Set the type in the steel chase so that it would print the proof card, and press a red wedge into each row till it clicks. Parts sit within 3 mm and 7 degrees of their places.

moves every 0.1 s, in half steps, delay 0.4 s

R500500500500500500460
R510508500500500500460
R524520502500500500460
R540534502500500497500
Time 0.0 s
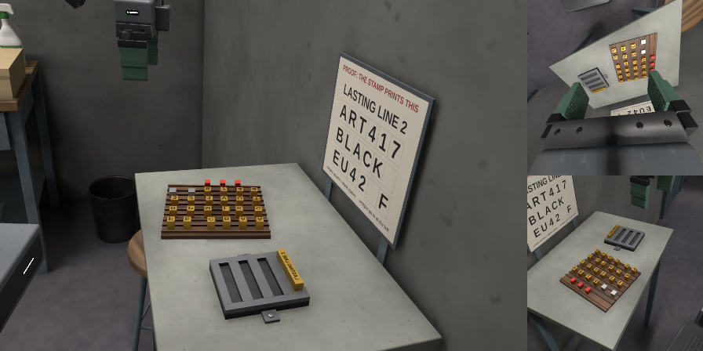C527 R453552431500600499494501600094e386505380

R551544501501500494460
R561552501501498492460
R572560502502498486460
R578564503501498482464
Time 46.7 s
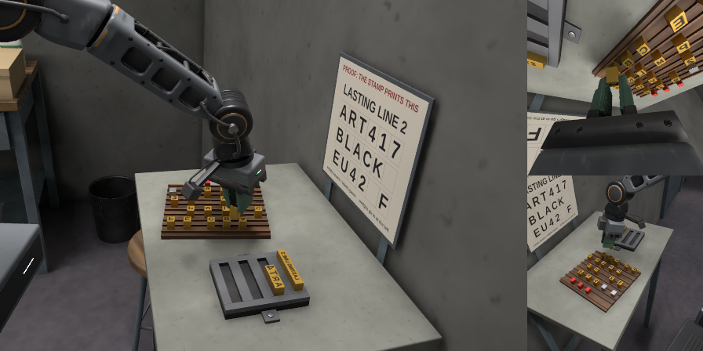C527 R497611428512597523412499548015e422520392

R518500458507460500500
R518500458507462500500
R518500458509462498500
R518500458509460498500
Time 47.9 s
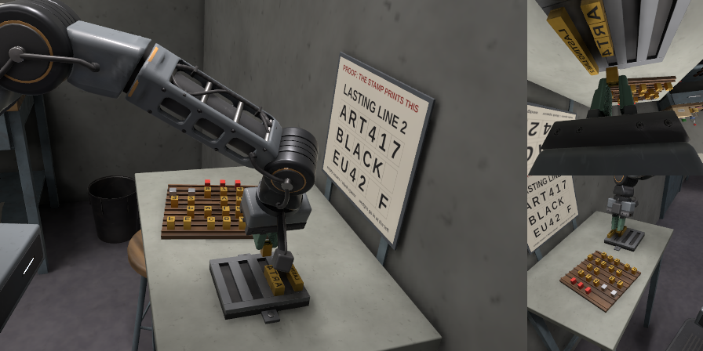C527 R508612404488592537404500471015e437531379

hold
R500514500
R502528499
R502532499
R502524496
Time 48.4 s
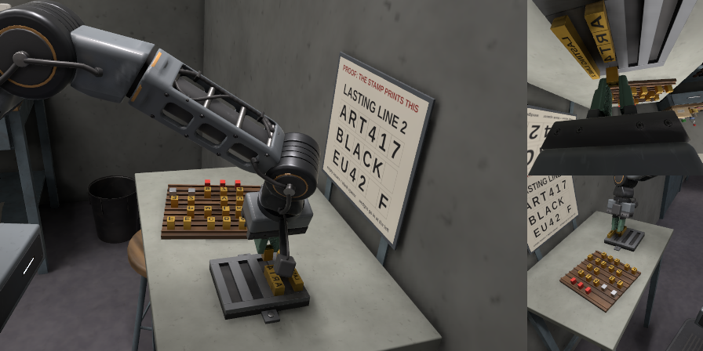C527 R509614403488592537404500471015e438532379

R502518496
R500514497
hold
hold
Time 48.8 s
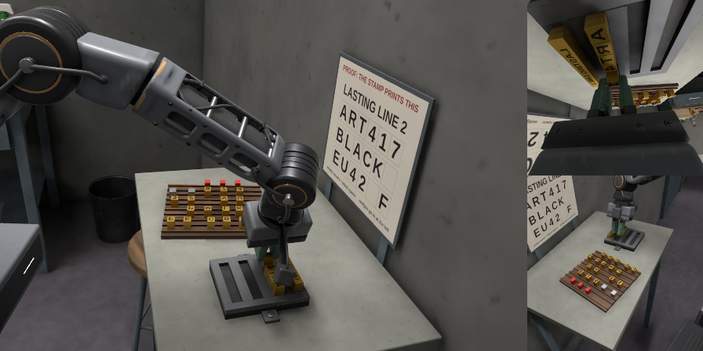C527 R509618403488592537404499471015e439534379

R500502500500500503510
R500502500500500503508
R500502500500500500500
hold
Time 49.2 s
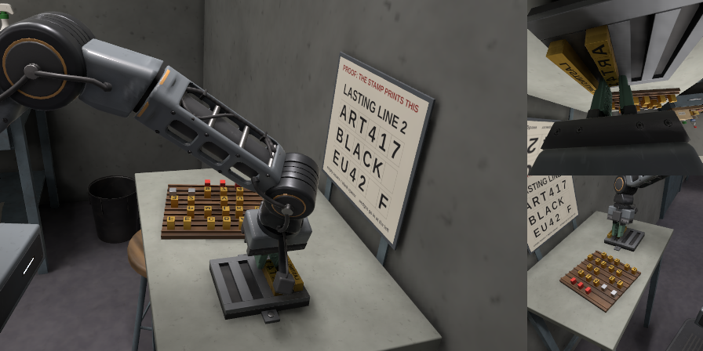C527 R509621403488592537404500471015e440535379

hold
hold
hold
hold
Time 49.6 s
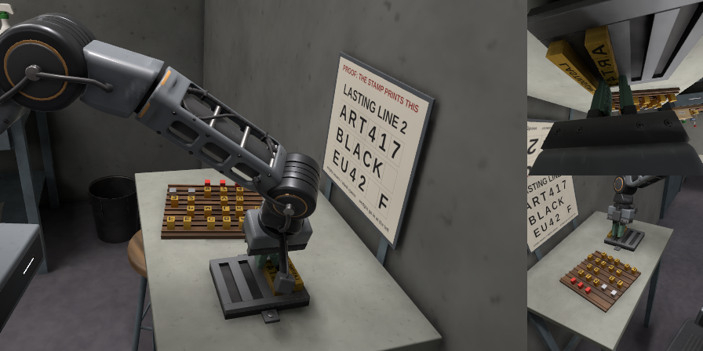C527 R509621403488592537404499471015e440535379

R500480503
R497462510500502500500
R493464523496516501500
R489478539491530502500
R488488547490536503500
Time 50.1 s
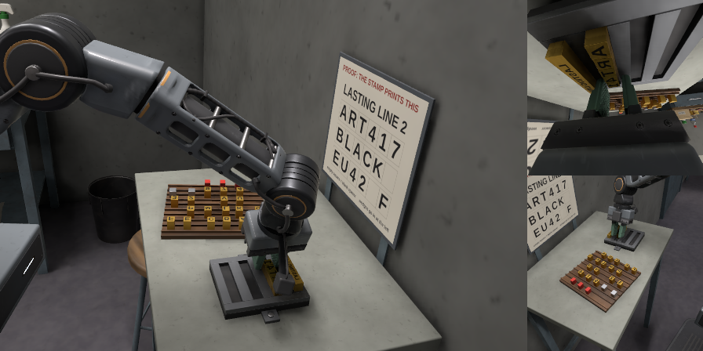C527 R509621403488592537404499471023e440535379

R488494547490538503500
R488498547491540502500
R487500548493540500500
R487500548493538500500
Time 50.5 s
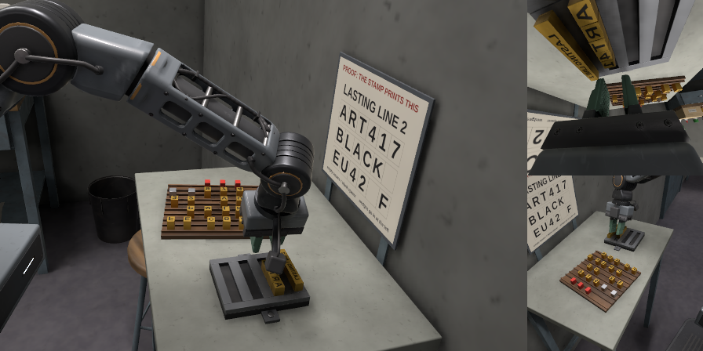C527 R508615407491593535402498482023e437531381

R488500547493538500500
R490500546494540499500
R487500545496540498500
R487500545496540498500
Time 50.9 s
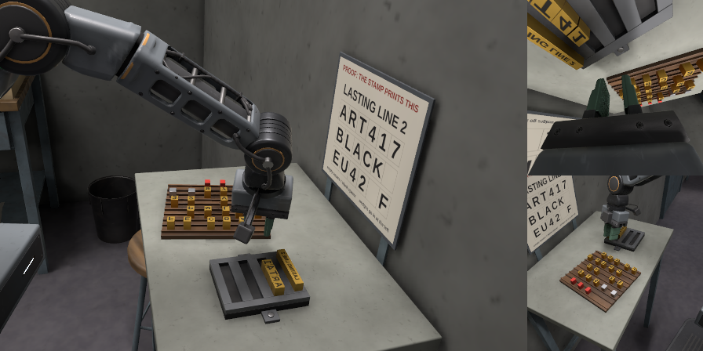C527 R505614417500595530401496511023e432527386

R487498545498540497500
R487498543498540497500
R486500541499540498500
R486500544500540497500
